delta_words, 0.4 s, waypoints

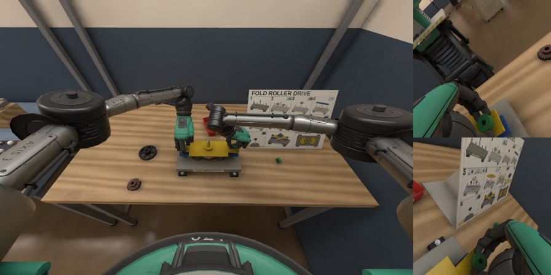R 124 473 372, 0 100 0, 94 0 35, 20, tips 15 28 124, 24 63 125, 6 64 126, -11 43 56, -22 42 51. L -104 476 374, 1 100 -1, 2 1 100, 20, tips 17 -28 124, 24 -64 126, 5 -62 125, -10 -43 56, -22 -41 51. Base. Head 0 47. Camera 604, 0 75 66, 100 0 0

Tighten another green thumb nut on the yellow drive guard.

R down 1 near 1 tipaway 0 close 15t502512497i499495498m500494498r501499500l500500500 L near 2 tipaway 0 close 15t501481494i498509497m500504498r500500500l500500500 B500500500 E500499
